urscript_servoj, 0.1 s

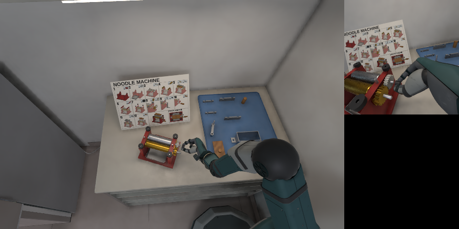R joints 4 38 133 -48 67, 586 0 108, 57 52 -64, 62 -78 -7, 3, tips 15 34 124, 16 59 126, 7 46 63. Torso joints 657. Base. Camera 321 265 1012, 43 -30 -85, -57 -82 0
servoj([0.0700, 0.6713, 2.3207, -0.8335, 1.1697])
rq_move(246)
set_thumb([0.015, 0.034, 0.124])
set_index([0.016, 0.059, 0.126])
set_middle([0.007, 0.046, 0.063])
set_torso([0.657])
set_base([0.000, 0.000, 0.0000])

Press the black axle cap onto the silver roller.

servoj([0.0682, 0.6735, 2.3135, -0.8270, 1.1759])
rq_move(255)
set_thumb([0.016, 0.044, 0.121])
set_index([0.017, 0.050, 0.122])
set_middle([0.007, 0.045, 0.063])
set_base([0.000, 0.000, 0.0003])
